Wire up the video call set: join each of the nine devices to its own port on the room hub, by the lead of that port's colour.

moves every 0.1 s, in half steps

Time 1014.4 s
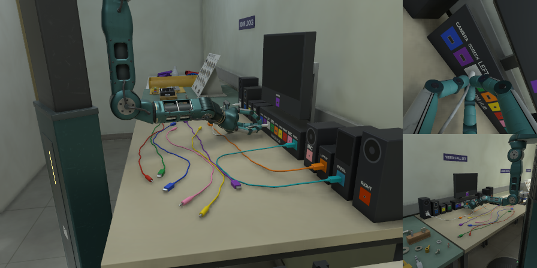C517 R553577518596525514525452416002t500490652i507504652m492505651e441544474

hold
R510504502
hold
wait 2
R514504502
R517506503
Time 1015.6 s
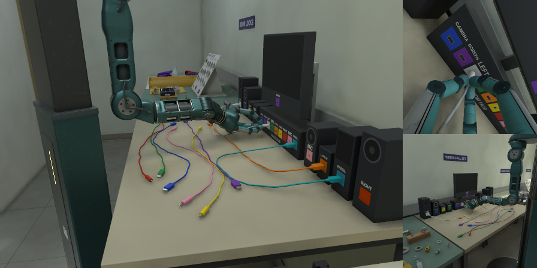C517 R553577518596525514525453416002t500489654i506504652m491505654e442545474

R514506502t500510495i504502504m514492492
R510504502t500511493m514492491
R505504502
R501504502
R498504501
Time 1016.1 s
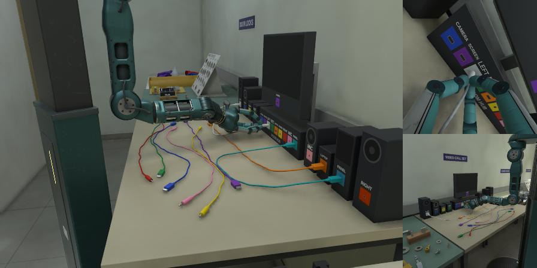C517 R553577518596525514525452416001t500490653i507504653m492505654e441544474

hold
R500502500
Rt500503499i501500498m503498496
Rt500504499i501501498m502499497
Rt500501500i500500499m501500499
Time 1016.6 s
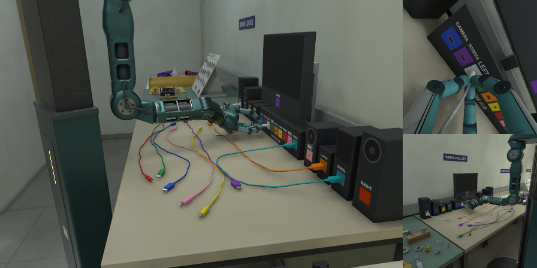C517 R553577518596525514525452416003t500490653i508505652m490506653e441544474

Rt500494499i505503500m496502499
Rt500487498i510505500m491505498
Rt500486499i510506500m488507498
Rt500492500m493504500
Rt500498501
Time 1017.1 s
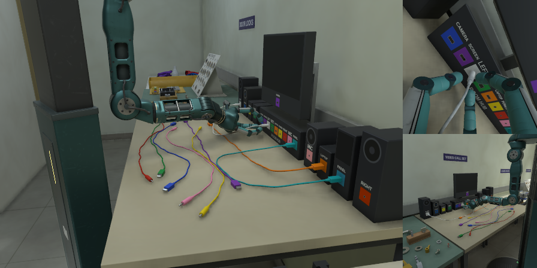C517 R553577518596525514525452416026t500477652i517510652m481511651e440544474

Rt500501500
Rt500501500
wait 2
R496492500t500499500i501501500m499500500
R490478498
R481464498500498500500
